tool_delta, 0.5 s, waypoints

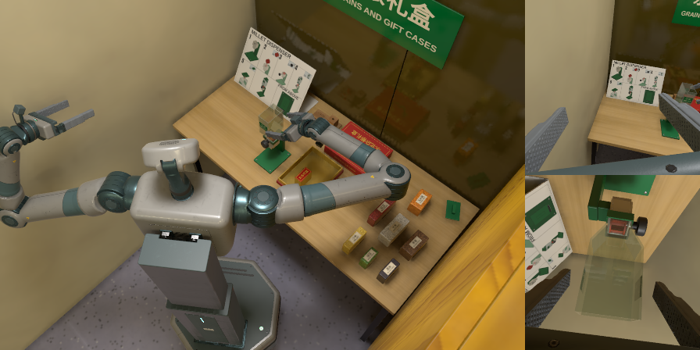R 2 1539 1118, -56 61 55, -70 0 -72, 116. L -689 1225 979, 55 37 75, 83 -24 -50, 128. Base. Camera 1848, -4 87 50, 100 4 0

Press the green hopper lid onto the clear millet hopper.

R534494417500502502496 L500500500 B500500500
